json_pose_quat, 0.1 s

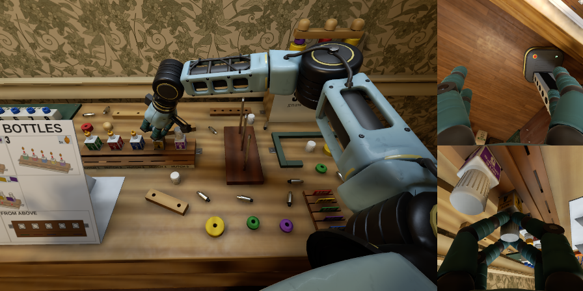R 600 -102 98, 39 22 -89, -50 87 0, 2, tips 20 -8 130, 19 10 131, -19 5 129, -19 -4 130. L 328 403 242, 0 0 -100, 0 -100 0, 112, tips 19 66 131, 19 -66 131, -19 -66 131, -19 66 131. Base. Head -30 48. Camera 120 -40 519, 58 -34 -74, -51 -86 0
{"right": {"position": [0.600, -0.102, 0.098], "rotation": [0.223, -0.252, 0.940, 0.059], "gripper": 0.002, "thumb": [0.020, -0.008, 0.130], "index": [0.019, 0.010, 0.131], "middle": [-0.019, 0.005, 0.129], "ring": [-0.019, -0.004, 0.130]}, "left": {"position": [0.328, 0.403, 0.242], "rotation": [0.001, 1.000, 0.000, -0.001], "gripper": 0.112, "thumb": [0.019, 0.066, 0.131], "index": [0.019, -0.066, 0.131], "middle": [-0.019, -0.066, 0.131], "ring": [-0.019, 0.066, 0.131]}, "base": [0.000, 0.000, 0.000], "head": [-0.531, 0.830]}

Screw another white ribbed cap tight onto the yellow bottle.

{"right": {"position": [0.602, -0.100, 0.099], "rotation": [0.241, 0.013, 0.970, -0.003], "gripper": 0.000, "thumb": [0.019, 0.003, 0.124], "index": [0.019, -0.012, 0.120], "middle": [-0.019, -0.010, 0.120], "ring": [-0.019, 0.014, 0.118]}, "left": {"position": [0.329, 0.404, 0.242]}}
